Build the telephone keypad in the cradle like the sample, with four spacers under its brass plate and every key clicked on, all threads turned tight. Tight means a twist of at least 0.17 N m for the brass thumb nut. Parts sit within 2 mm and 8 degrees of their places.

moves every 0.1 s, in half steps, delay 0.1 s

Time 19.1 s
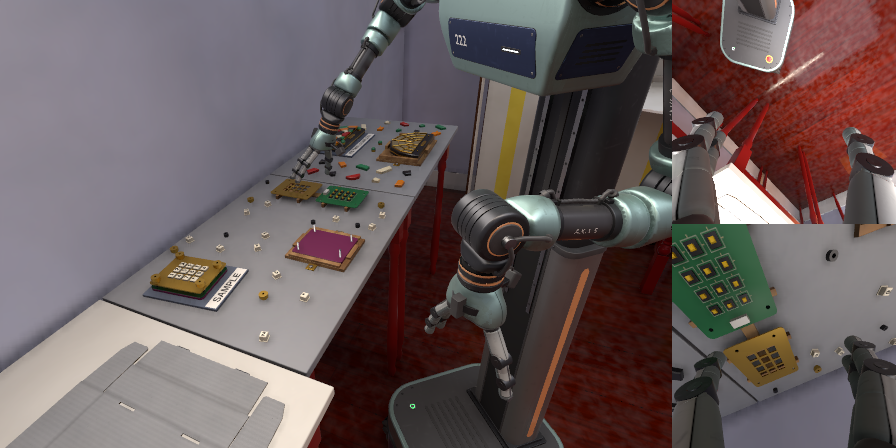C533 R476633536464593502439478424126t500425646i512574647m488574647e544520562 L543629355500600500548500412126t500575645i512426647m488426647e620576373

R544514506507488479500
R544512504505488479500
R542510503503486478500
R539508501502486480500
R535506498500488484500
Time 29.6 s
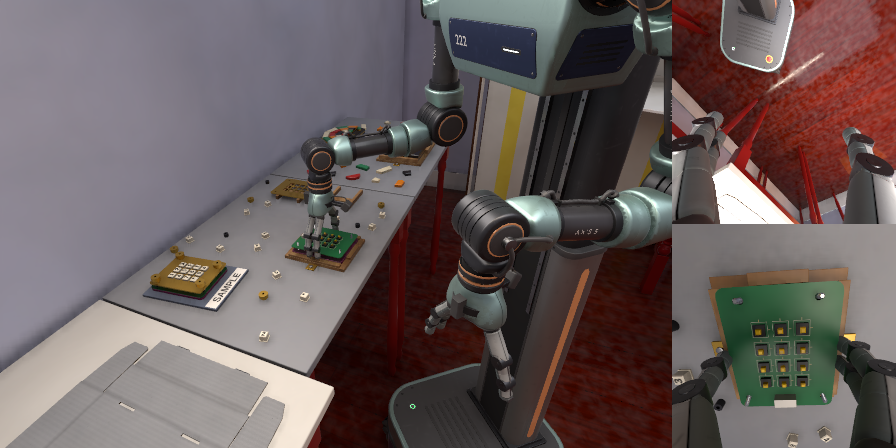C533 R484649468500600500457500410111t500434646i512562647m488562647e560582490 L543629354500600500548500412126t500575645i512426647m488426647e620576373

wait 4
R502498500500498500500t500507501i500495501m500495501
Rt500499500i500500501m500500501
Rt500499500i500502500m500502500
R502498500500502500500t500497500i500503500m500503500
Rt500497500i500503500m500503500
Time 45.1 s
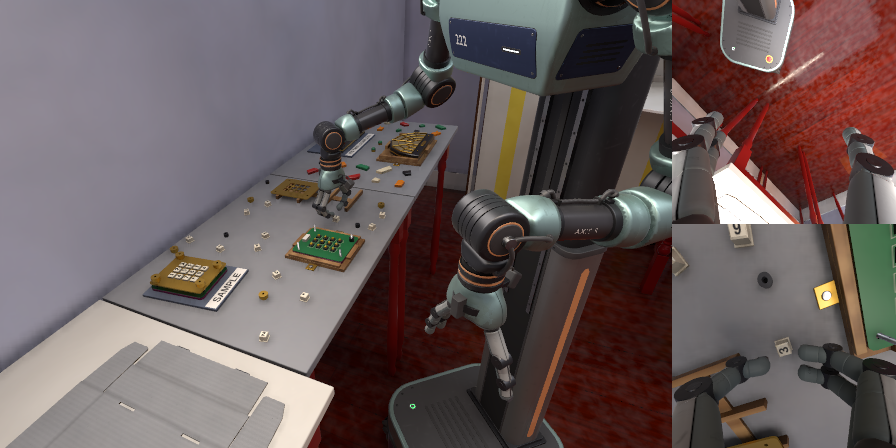C533 R490652506500600500431500428026t500478629i512521630m488521630e562568530 L543629355500600500548500412126t500575645i512426647m488426647e620576373

R502516498t500502500i500496500
Rt500503500i500496500m500495500
Rt500504500i500496500m500495500
R500498500t500504500i500496500m500495500
Rt500504500i500496500m500495500
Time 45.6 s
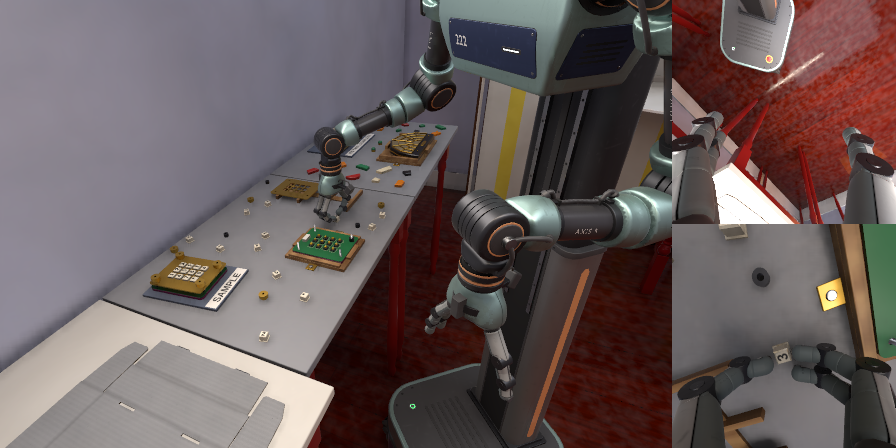C533 R490655506500600500431500428016t500482629i512515630m488514630e562570527 L543629355500600500548500412126t500575645i512426647m488426647e620576373

Rt500504500i500496500m500495500
Rt500504500i500496500m500495500
Rt500504500i500496501m500495500
Rt500499500i500501500m500495500
Rt500501498i500499499m500500499
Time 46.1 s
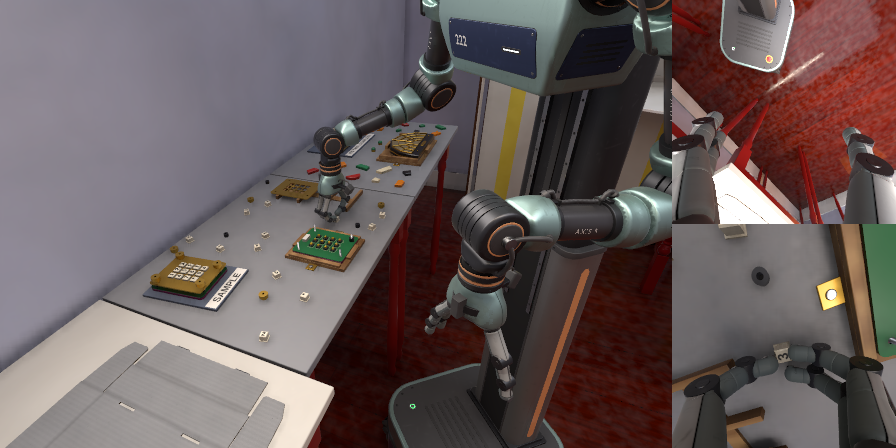C533 R490655506500600500431500428007t500486630i512512631m488507630e561570527 L543629355500600500548500412126t500575645i512426647m488426647e620576373

R502500500t500502498i500498498m500500499
Rt500504498i500496499m500500499
hold
hold
R502488500t500503499
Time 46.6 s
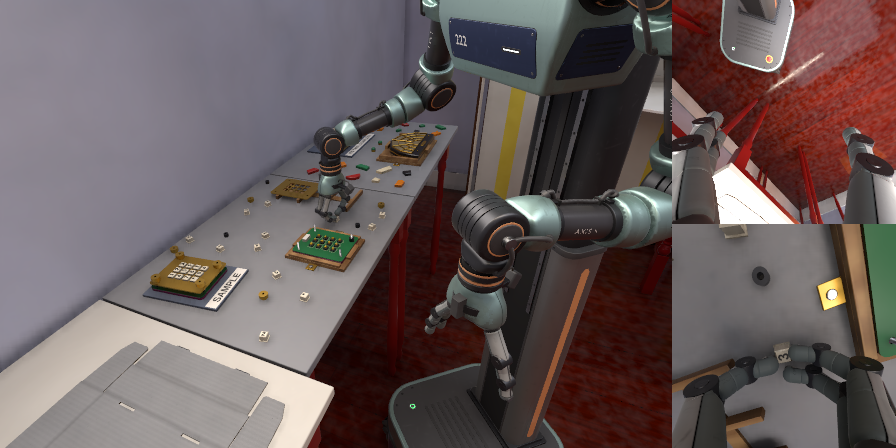C533 R490655506500600500431500428006t500486629i512512631m488506629e562570527 L543629355500600500548500412126t500575645i512426647m488426647e620576373

R500474498
R499458496500494500500
R498448489500484500500
R494452474500462500500
R487462458500438500500
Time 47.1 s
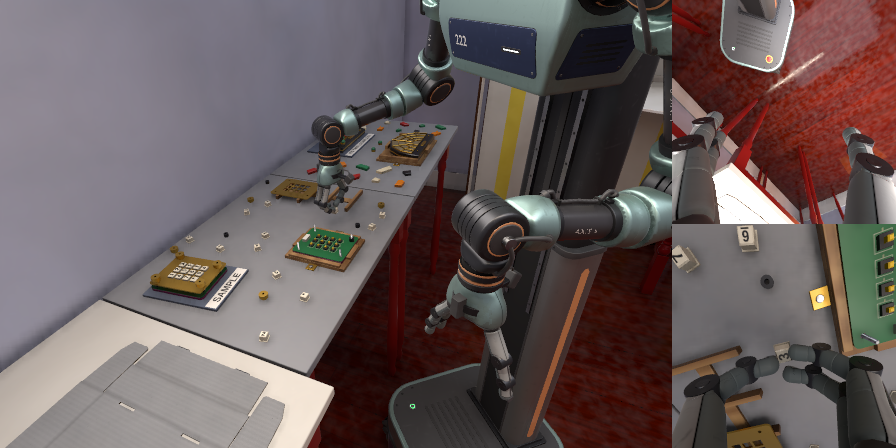C533 R489646505500600500438500421006t500487630i512512632m488506629e561567531 L543629355500600500548500412126t500575645i512426647m488426647e620576373

R480474444500418500500
R477484437500406500500
R478492434500400500500
R478498434500400500500
R478500436500404500500
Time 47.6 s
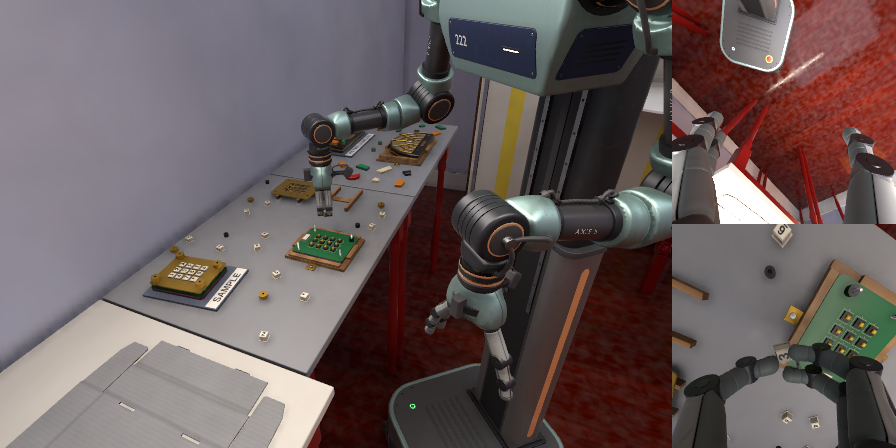C533 R483641488500600500517500402006t500487630i512512632m488506629e559575517 L543629355500600500548500412126t500575645i512426647m488426647e620576373

R481502440500408500500
R484506451500426500500
R491514467500452500500
R497518487500476500500i500495497
R501518496
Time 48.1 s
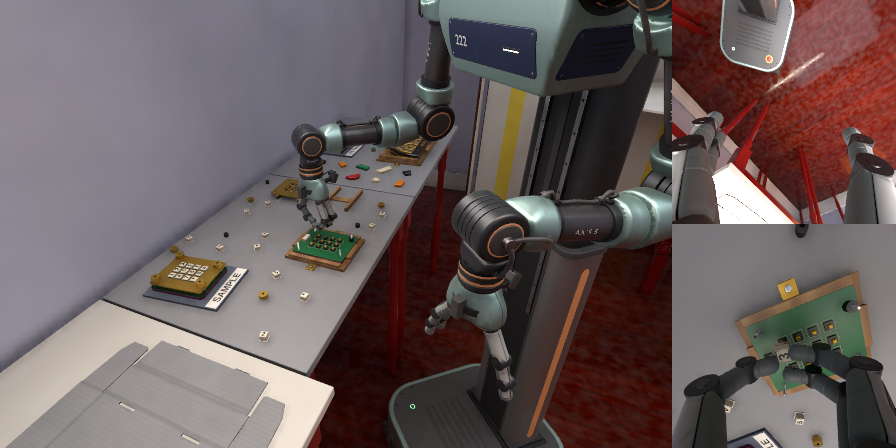C533 R479644475501600500575500433006t500487630i512512632m488506629e555581498 L543629354500600500548500412126t500575645i512426647m488426647e620576373

R502514500
R502508500
R502504500
hold
hold
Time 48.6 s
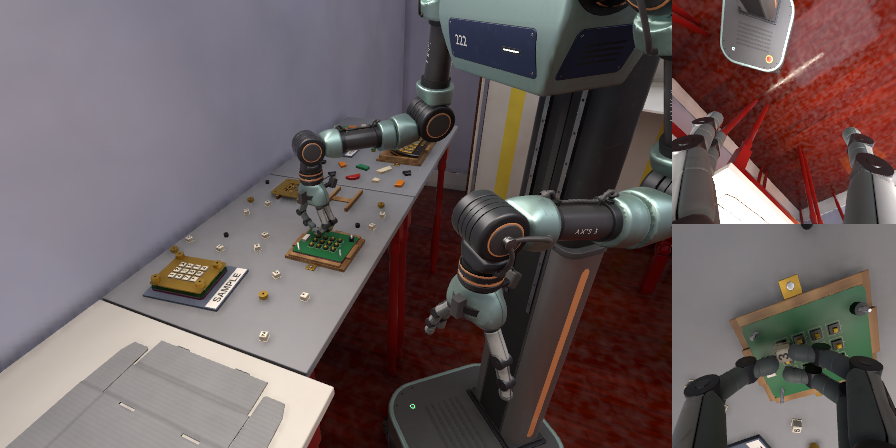C533 R479647475500600500575500434006t500486630i512512631m488506629e555581498 L543629355500600500548500412126t500575645i512426647m488426647e620576373

hold
hold
R502500502500490500500
R502500502500484500500
R502502500500486502500
R502504500500488502500
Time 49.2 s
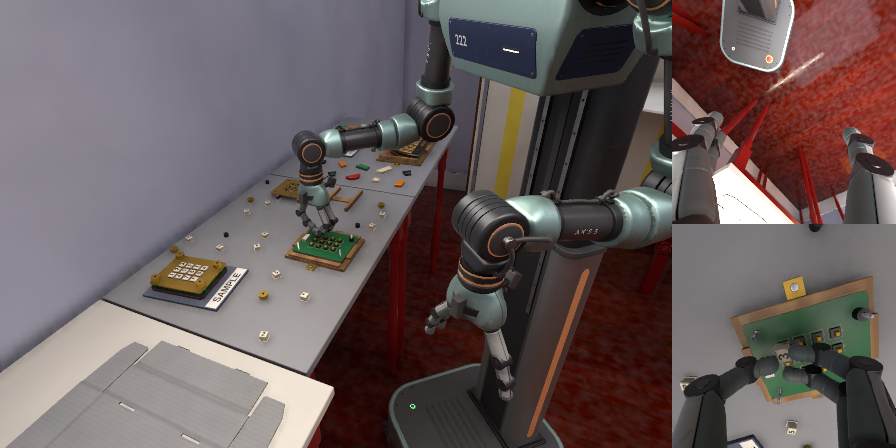C533 R479647476500600500580500439006t500486630i512512631m488506629e554581498 L543629355500600500548500412126t500575645i512426647m488426647e620576373

R502506500
R500506500
hold
R502500500
hold
hold
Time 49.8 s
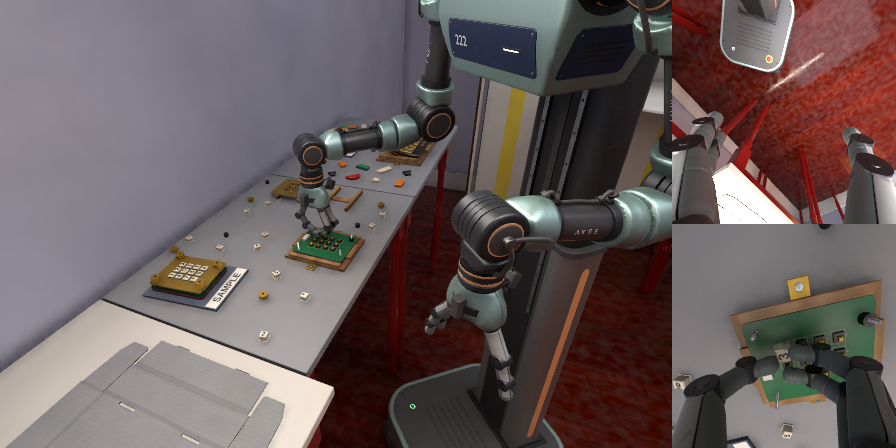C533 R479649476500600500582500443006t500486630i512512631m488506629e555581498 L543629355500600500548500412126t500575645i512426647m488426647e620576373

hold
Rt500501499i500497498
R502498500500498500500t500501500i500499500
Rt500498500i500502500m500502500
R502498500500502500500t500497500i500503500m500503500
Rt500495500i500505500m500505500
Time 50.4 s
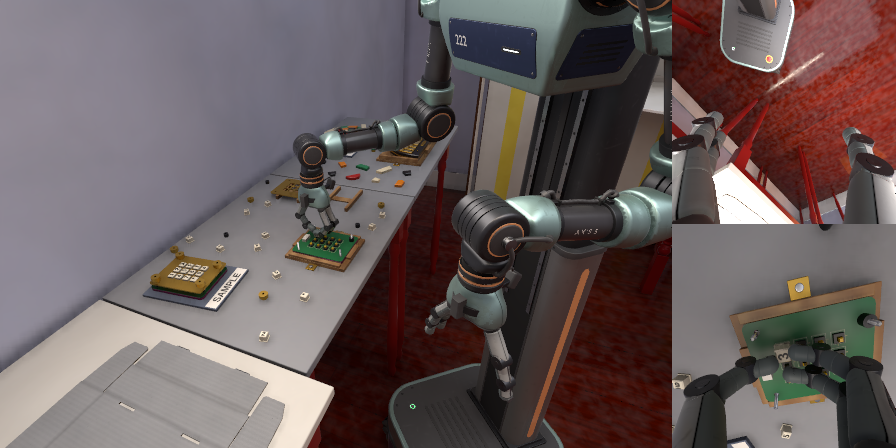C533 R479649476500600500582500443006t500486630i512512631m488506629e555581498 L543629355500600500548500412126t500575645i512426647m488426647e620576373

R502494500t500489501i500511500m500515501
R506484501500508500500t500490500i500511500m500516501
R515476505500520500500i500508499m500514501
R532470513500544500500t500497499
R546470523500568500500
